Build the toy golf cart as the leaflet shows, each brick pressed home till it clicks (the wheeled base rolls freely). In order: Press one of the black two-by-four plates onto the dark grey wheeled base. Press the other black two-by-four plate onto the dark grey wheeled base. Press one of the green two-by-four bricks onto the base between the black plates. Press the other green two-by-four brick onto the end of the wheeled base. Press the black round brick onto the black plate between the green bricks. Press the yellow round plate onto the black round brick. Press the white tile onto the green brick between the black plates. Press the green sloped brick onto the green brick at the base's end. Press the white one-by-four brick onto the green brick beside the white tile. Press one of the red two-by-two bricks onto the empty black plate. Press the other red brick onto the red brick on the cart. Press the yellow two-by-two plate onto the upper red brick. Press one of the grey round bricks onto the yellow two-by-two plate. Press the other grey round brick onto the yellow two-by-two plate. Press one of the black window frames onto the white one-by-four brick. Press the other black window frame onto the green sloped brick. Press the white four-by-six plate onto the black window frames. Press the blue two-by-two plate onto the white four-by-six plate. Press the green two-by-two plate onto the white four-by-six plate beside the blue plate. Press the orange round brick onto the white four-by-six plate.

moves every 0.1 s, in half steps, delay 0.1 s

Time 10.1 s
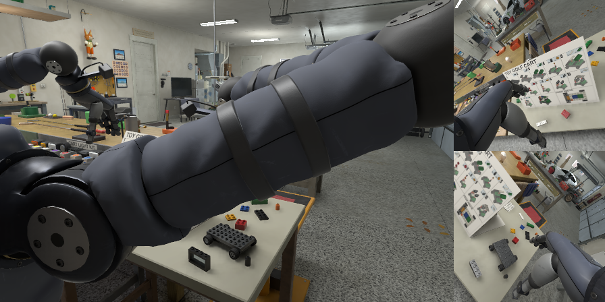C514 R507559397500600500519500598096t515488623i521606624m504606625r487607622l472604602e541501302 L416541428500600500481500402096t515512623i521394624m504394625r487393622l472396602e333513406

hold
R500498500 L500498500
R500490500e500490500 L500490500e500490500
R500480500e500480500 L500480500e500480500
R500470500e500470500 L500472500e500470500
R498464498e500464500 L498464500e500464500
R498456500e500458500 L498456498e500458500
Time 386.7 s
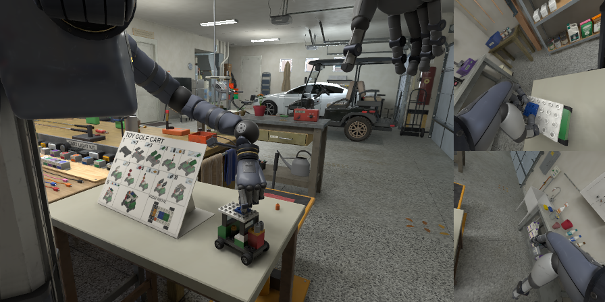C514 R555497347500600500592500540096t515488623i521606624m504606625r487607622l472604602e496437265 L513588411499600500496500600016t517475607i517432608m506455563r490457557l478458552e460520487

Lt500493498i501507497r500500499
Li501508497m500500499
Lt500491497i502509497l500500499
Li502510496
Lt500490497
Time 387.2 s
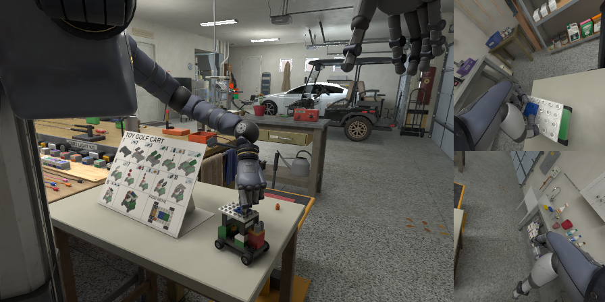C514 R555497347500600500592500540096t515488623i521606624m504606625r487607622l472604602e496437265 L513588411499600500496500600016t517475607i517432607m506455563r490457556l478458551e460520487

L498506500
L498510500
L498514500
L498518502
L498520502
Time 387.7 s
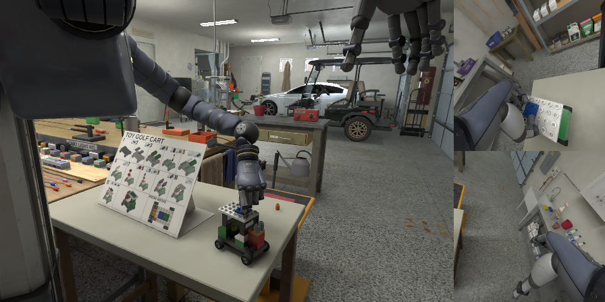C514 R555497347500600500592500540096t515488623i521606624m504606625r487607622l472604602e496437265 L513589411499600500495500600016t517475607i518433607m506455563r490457556l478458551e460520486

L496522501
L496524501
L494528501
L502500500500500500500
L498500502
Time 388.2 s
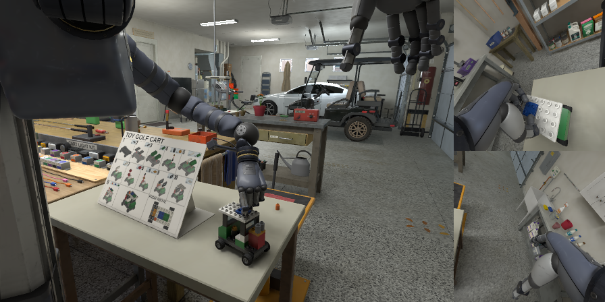C514 R555497347500600500592500540096t515488623i521606624m504606625r487607622l472604602e497437265 L513590410500600500495500600017t517475605i518432606m506455563r490457556l478458551e460520486

hold
hold
hold
L500502502500500502500
L498502502
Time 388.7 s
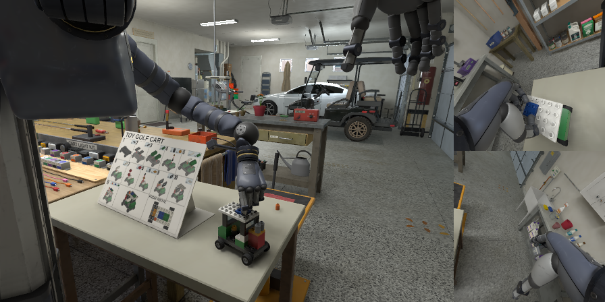C514 R555497347500600500592500540096t515488623i521606624m504606625r487607622l472604602e496437265 L513589411500600500495500600016t517475607i518432607m506455563r490457556l478458551e459520486

hold
L498500500
L498498500
Lt501491497i501509497
Lt501494497i501506498
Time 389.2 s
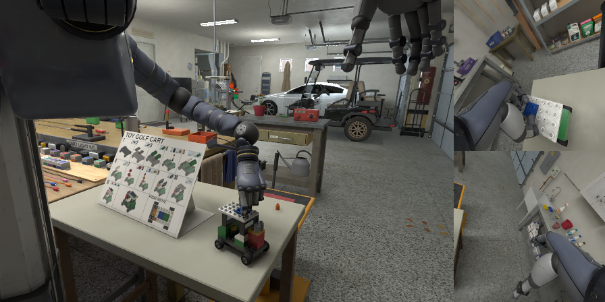C514 R556497347500600500592500540096t515488623i521606624m504606625r487607622l472604602e496437265 L513589411499600500495500600016t517475607i518433608m506455563r490457556l478458551e459520487

Lt501495497i501505498
L500500500t500496498i500504498
Lt500499500i500502500
Lt499501500i500499500
Lt499502500i500498500
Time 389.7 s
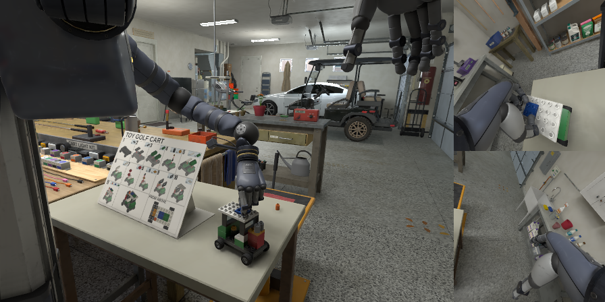C514 R556497347500600500592500540096t515488623i521606624m504606625r487607622l472604602e496437265 L513589411499600499495501600016t517475607i517432608m506455563r490457556l478458551e459520487

Lt500503500i500497500
Lt500502500m500501503r500501502l500501501
Lm500501506r500500504l501503503
Lm500500506r500501505l500501504
Lt500499500m500500506r500501503l500501503
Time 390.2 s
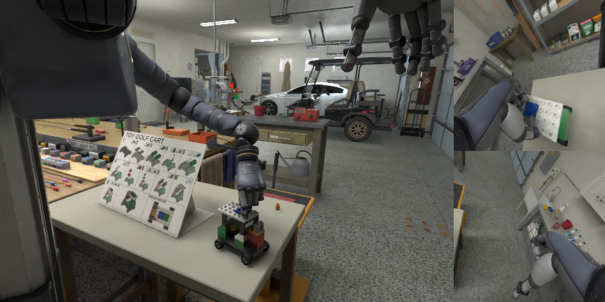C514 R556497347500600500592500540096t515488623i521606624m504606625r487607622l472604602e496437265 L513589411499600499495500600020t516478607i517430608m506456566r490458558l478459552e459520487

Li499500500m500500505r500503504l501501505
Lm500501504
L499494504500500502500r500501503l501500504
L500488512499498504500m500500502r500500502
L501478531499494508500m500500501l500500501
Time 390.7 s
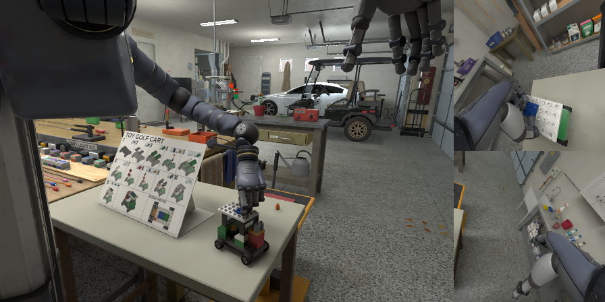C514 R556497347500600500592500540096t515488623i521606624m504606625r487607622l472604602e496437265 L513589411498600499495501600019t516477607i517430608m506457573r490460564l479461559e459520487

L500470549498488512500r500500501
L502464580498480512500
L503464610500472512500
L496476625501470508500e444464555
L490490628499472504500e434468549
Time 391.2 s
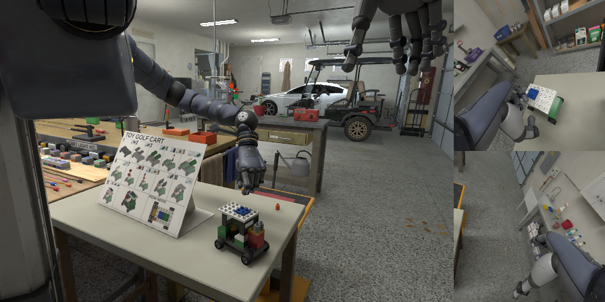C514 R556497347500600500592500540096t515488623i521606624m504606625r487607622l472604602e496437265 L513580428489599497480500598019t516477607i517430608m506456574r490460565l479461560e452514496

L480504626500474500500e428476542
L470516623502476498500e425482536
L465526620505476497500e426484530
L459530617505478495500e427486522
L454534614503478494500e432488517
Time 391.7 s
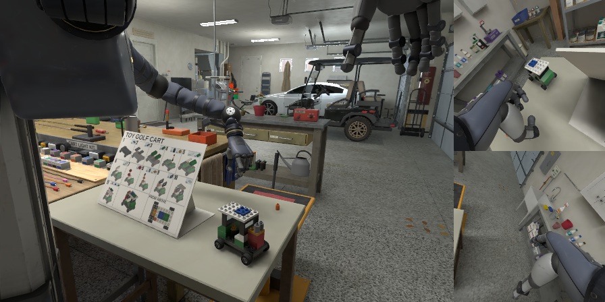C514 R555497347500600500592500540096t515488623i521606624m504606625r487607622l472604602e496437265 L507582463490599496456500590019t516477607i517430608m506456574r490460566l479461560e432508507

L448538611503478496500e435488513
L445540608505476497500e442490508
L443542606505476497500e446490505
L439544603505476497500
L436546600503476496500
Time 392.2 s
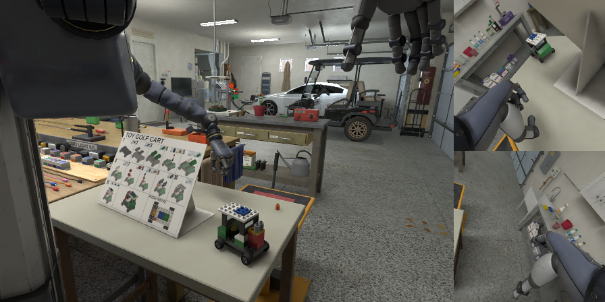C514 R556497347500600500592500540096t515488623i521606624m504606625r487607622l472604602e497437265 L492593493495600497438499578019t516477607i517430608m506456574r490460566l479461560e415505510

L434546600503474496500
L432546600505472497500
L428546595505470497500
L429546591502470498500
L438542576502474498500e494520489
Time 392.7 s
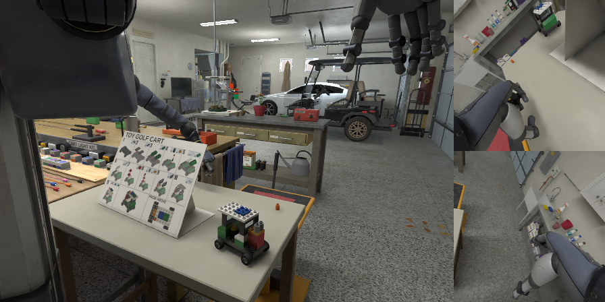C514 R556497347500600500592500540096t515488623i521606624m504606625r487607622l472604602e496437265 L476604518498600499422499562019t516477607i517430608m506456574r490460566l479461560e405507508

L449534558502478498500
L464526540502482500500
L477520524502488500500
L490510510
L497502504500498500500
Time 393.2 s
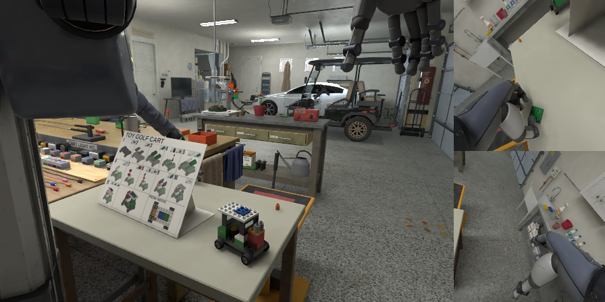C514 R555497347500600500592500540096t515488623i521606624m504606625r487607622l472604602e497437265 L462614535500600500410500543019t516477607i517430608m506456574r490460566l479461560e404512505

L500500500
hold
hold
L498502498
L498506498
L498512498
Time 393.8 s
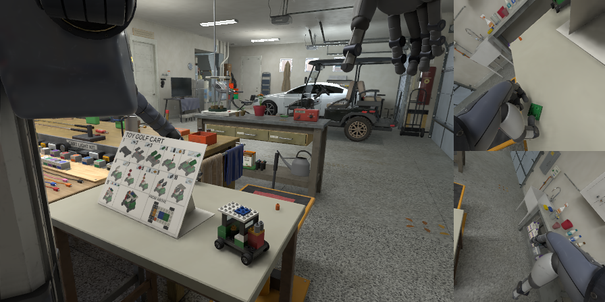C514 R556497347500600500592500540096t515488623i521606624m504606625r487607622l472604602e497437265 L461615536500600500409500542019t516477607i517430608m506456574r490460566l479461560e404513505

L498514498
L498510498
L500506500
L500506500
L500506500
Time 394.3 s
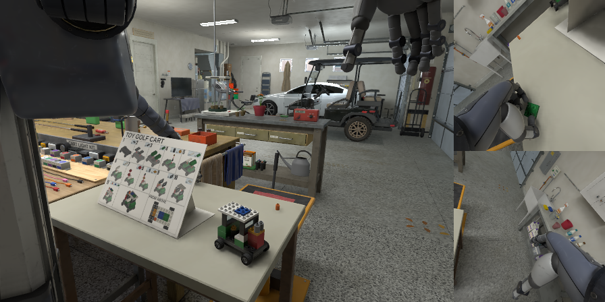C514 R556497347500600500592500540096t515488623i521606624m504606625r487607622l472604602e497437265 L461617535500600500409500542019t516477607i517430608m506456574r490460566l479461560e406515504

L500504500
hold
hold
Lt501495500i501505500
hold
Lt500500499i500505500
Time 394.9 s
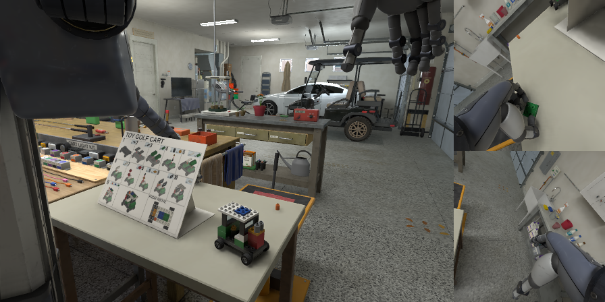C514 R555497347500600500592500540096t515488623i521606624m504606625r487607622l472604602e497437265 L461618535500600500409500542018t517476607i517431608m506456574r490460566l479461560e406516504

Lt500499499i500502499
Lt500496498i500504498m500500498r500499499l500500498
Li501503499m500500497r500499498
Li501504499m500500497r500500497l501500497
Lt501495498i501505498m500500497r500500497l501499498
Li501506498m500500497l501499498
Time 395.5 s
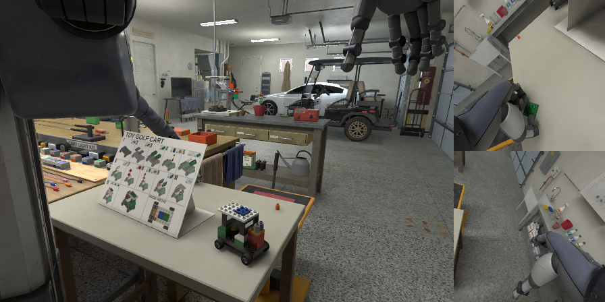C514 R555497347500600500592500540096t515488623i521606624m504606625r487607622l472604602e497437265 L461618535500600500409500542016t517475607i518433608m506456571r490460563l479461557e406516504

Lt501494498m500500497r500499498l500499498
hold
Lt500493498i501508497m500499498r500499498l500499498
L500500498
Lt500491497i501509496m500500497r500499497l500499498
L498498500
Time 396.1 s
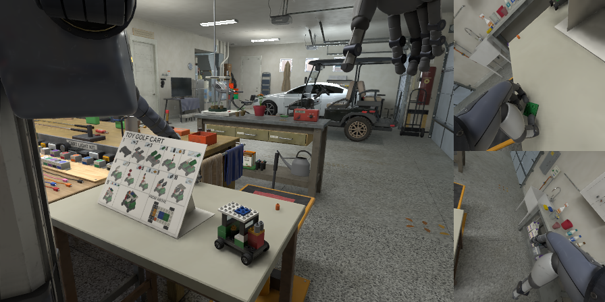C514 R555497347500600500592500540096t515488623i521606624m504606625r487607622l472604602e497437265 L461618535500600500409500542016t517475607i517433608m506456567r490458560l479459554e406516504

Lt501490496i502510496m500500497r499499498l500500498
L500498502
L502496498
L506492491500502498500
L508488479498506498500m500499500r500499499
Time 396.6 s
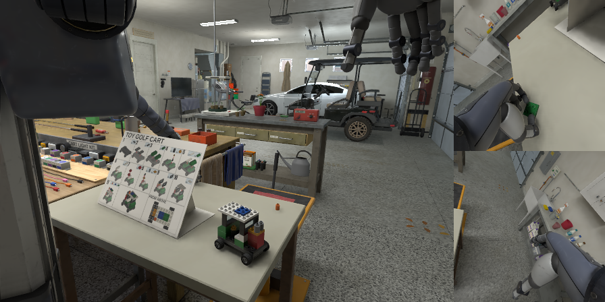C514 R555497347500600500592500540096t515488623i521606624m504606625r487607622l472604602e497437265 L461617535500600500409500542016t517475607i518433608m506456563r490457557l478459551e405515504

L516480466498512500500
L530468444496518501500
L547454417494526501500
L556446398494532501500
L562444391495534503500
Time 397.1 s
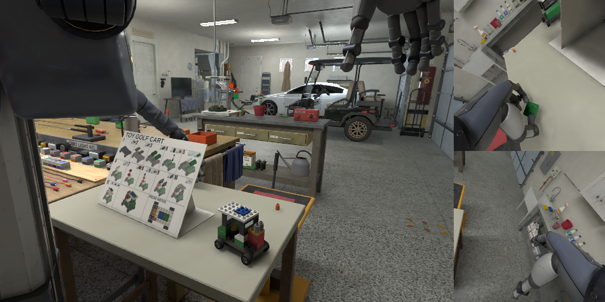C514 R555497347500600500592500540096t515488623i521606624m504606625r487607622l472604602e497437265 L468610522500600497416502555016t517475607i518433608m506455563r490457556l478459551e402509507

L564446389497534506500e528476515
L564446391497534506500
L564446391497534506500
L564450389499534506500
L564452387503534507500
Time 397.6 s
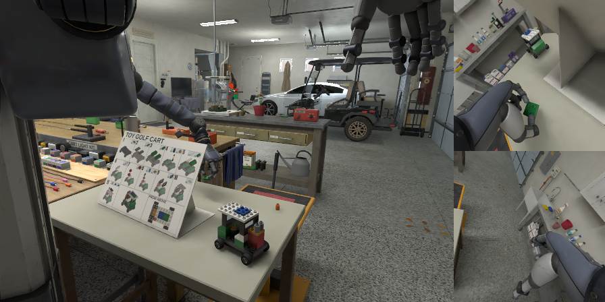C514 R556497347500600500592500540096t515488623i521606624m504606625r487607622l472604602e497437265 L485595492494600496438500579016t517475607i518433608m506455563r490457556l478459551e409505510

L563452385503534507500
L559456382503536505500e588514487
L558460380506538503500e597512480
L550466377506538501500
L541476373506536499500
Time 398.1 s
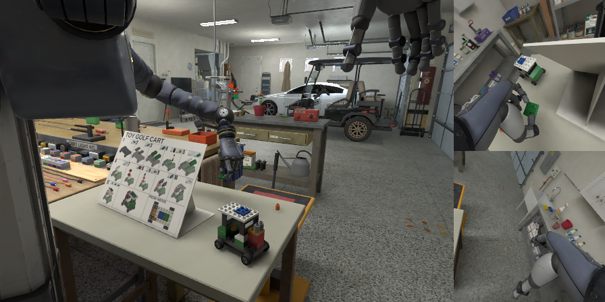C514 R555497347500600500592500540096t515488623i521606624m504606625r487607622l472604602e496437265 L501583461489599503468494595016t517475607i518433608m506455563r490457556l478459551e431509507

L527490369503534496500
L511506368497530491500
L499516380492520488500e542530459
L492522409490510490500
L490522441491504492500
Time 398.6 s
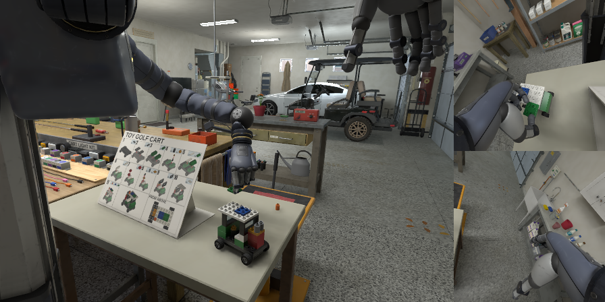C514 R556497347500600500592500540096t515488623i521606624m504606625r487607622l472604602e496437265 L508582426495600506496494600016t517475607i518433608m506455563r490457556l478459551e452516495

L491518468493500495500
L497512483494500497500
L499508494
L500504498
hold
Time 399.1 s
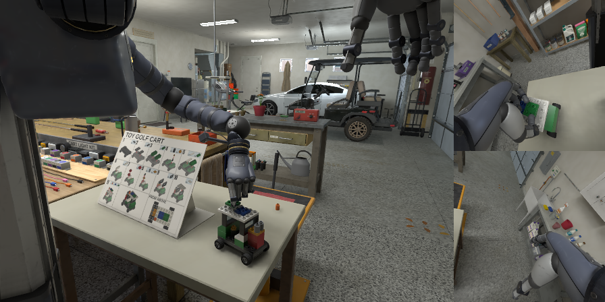C514 R555497347500600500592500540096t515488623i521606624m504606625r487607622l472604602e496437265 L506586416500600500498500600016t517475607i518433608m506455563r490457556l478459551e452521491

hold
hold
L500500502498496498500
L500500502498494498500
L500504500
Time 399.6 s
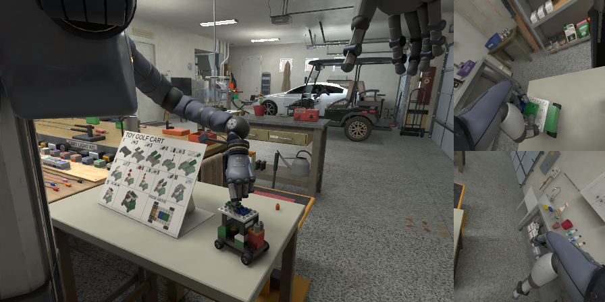C514 R556497347500600500592500540096t515488623i521606624m504606625r487607622l472604602e496437265 L507586416500600500496500600016t517475607i518433608m506455563r490457556l478459551e451521492

L500508500
L500508498
L500506498
L500504498
L502504500
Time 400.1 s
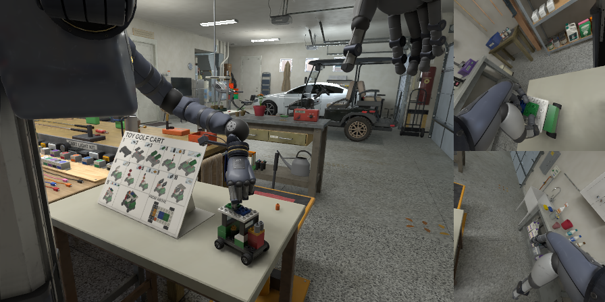C514 R556497347500600500592500540096t515488623i521606624m504606625r487607622l472604602e496437265 L507588416501600500495500600016t517475607i518433608m506455563r490457556l478459551e451521491

L500504500
hold
hold
L500502500
hold
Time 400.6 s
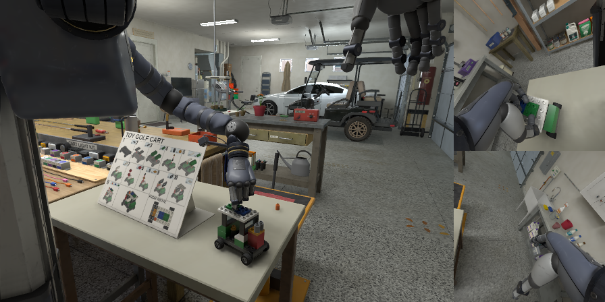C514 R556497347500600500592500540096t515488623i521606624m504606625r487607622l472604602e497437265 L507588416501600500495500600016t517475607i518433608m506455563r490457556l478459551e451522491

hold
L500506500
L498510500
L498514502
L498518502
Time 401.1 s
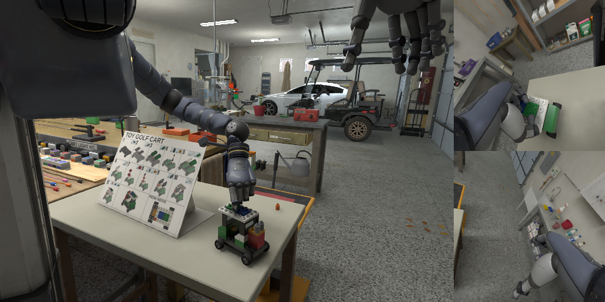C514 R555497347500600500592500540096t515488623i521606624m504606625r487607622l472604602e497437265 L507589416501600500495500600016t517475607i518433608m506455563r490457556l478459551e451522491

L498518500
L496522499
L494526501
L494528501502500502500
L502500500500500500500
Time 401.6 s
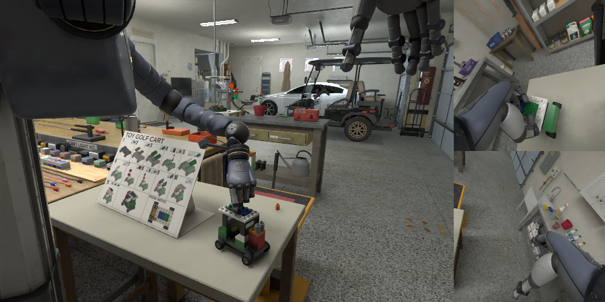C514 R555497347500600500592500540096t515488623i521606624m504606625r487607622l472604602e497437265 L507590416501600499495501600017t517475606i518432606m506455563r490457556l478459551e451523490

hold
hold
hold
hold
hold
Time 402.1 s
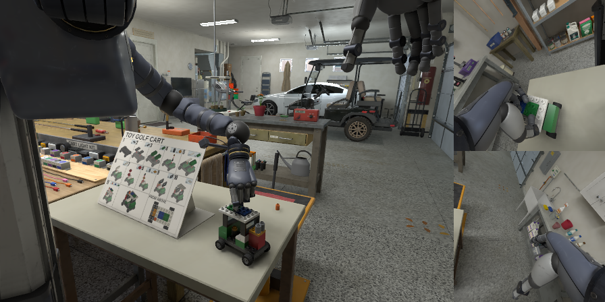C514 R555497347500600500592500540096t515488623i521606624m504606625r487607622l472604602e496437265 L508589416501600499495501600016t517475606i518432607m506455563r490457556l478459551e451523490

L500500502
hold
hold
hold
hold
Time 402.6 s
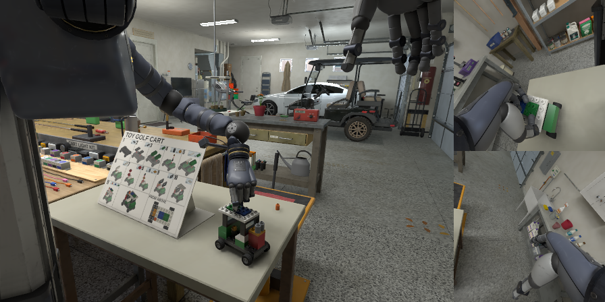C514 R556497347500600500592500540096t515488623i521606624m504606625r487607622l472604602e496437265 L508589416501600499495501600016t517475607i518433608m506455563r490457556l478459551e451522490

hold
Lt500495498i500505498
Lt500501500i500501500
Lt500502500i500499500
L500500500t500503500i500497500
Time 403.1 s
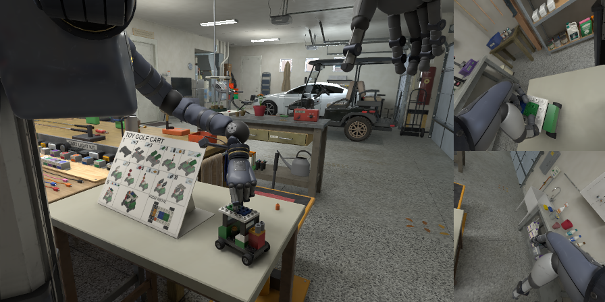C514 R555497347500600500592500540096t515488623i521606624m504606625r487607622l472604602e496437265 L508589416501600499495501600017t517475607i517433608m506455563r490457556l478459551e451522490

hold
Lt500501500m500501503r500501502l500501502
Lm500501506r500501504l500501503
Lm500500506r500502506l501502504
Lt500499500m500500506r500500504l501501505
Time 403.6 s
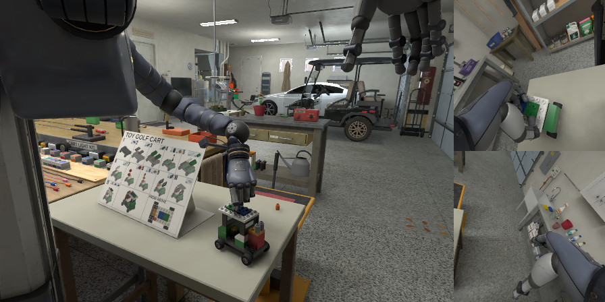C514 R556497347500600500592500540096t515488623i521606624m504606625r487607622l472604602e496437265 L508589416501600499495501600020t517478607i517430608m506456566r490458559l478460553e451522490

Lm500501505r500500502
L502496502r500500502l500500503
L502488502500498500500m500500502
L508478512500492500500m500500501r500500502l500500502
L519468528500484500500r500501501
